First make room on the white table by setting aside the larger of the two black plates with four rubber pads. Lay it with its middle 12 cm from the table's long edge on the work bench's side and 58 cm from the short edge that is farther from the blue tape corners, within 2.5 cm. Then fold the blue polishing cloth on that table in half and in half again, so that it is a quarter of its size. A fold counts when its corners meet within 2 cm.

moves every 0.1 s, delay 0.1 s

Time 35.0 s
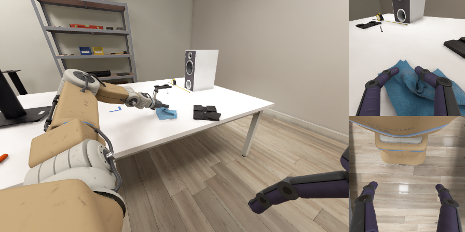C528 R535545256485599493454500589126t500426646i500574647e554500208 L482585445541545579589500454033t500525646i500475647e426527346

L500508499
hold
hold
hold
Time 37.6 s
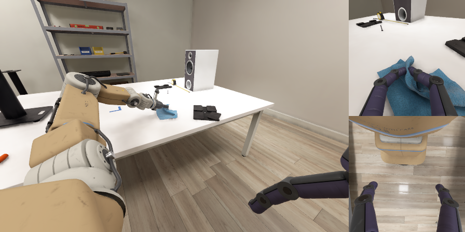C528 R535545256485599493454500589126t500426646i500574647e554500208 L483584446539546580590499456000t500510645i500493645e426529347

L510477508498493501500i500509496
L512479510498492501500e519512512
L511485510498491501500t500495498i500507497e524508512
L511489510499491500500t500497499i500505498
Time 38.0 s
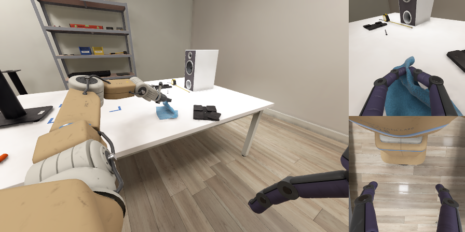C528 R535544256485599493454500589126t500426646i500574647e554500208 L487575450531549582594500465000t500510645i500493645e430531349

L515493509500492499500
L522496509501493499500t500498499i500504499
L524503508500494500500i500503499
L521508506500495500500i500502499
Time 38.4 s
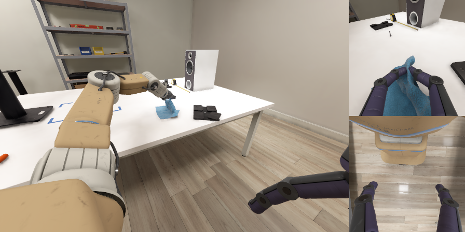C528 R535545256485599493454500589126t500426646i500574647e553500208 L493573455520550584597500477000t500510645i500493646e444527353

L513506503t500499500
Li500501500
hold
hold
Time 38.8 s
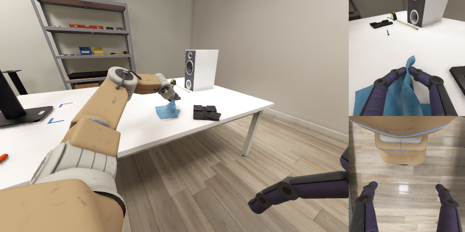C528 R535545256485599493454500589126t500426646i500574647e553500208 L499576457516550585598499481001t500510646i500493646e454526354

L499498498
hold
Li500501500
hold
L499498497
hold
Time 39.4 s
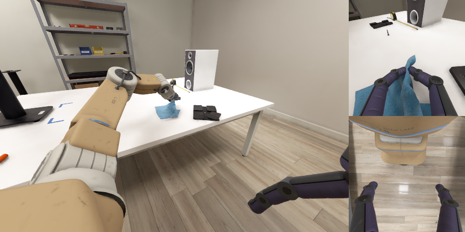C528 R535545256485599493454500589126t500426646i500574647e553500208 L499576457516550585598500481001t500510646i500493646e454526354

hold
L493497499499494495500
L488496499498489490500
L486495499497487488500
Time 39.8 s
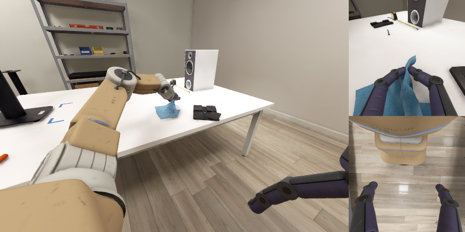C528 R535545256485599493454500589126t500426646i500574647e553500208 L497576457514550585599495487001t500510646i500493646e453526354

L486495499497486488500
L487496499498485488500
L488496498498486488500
L489497497499486488500
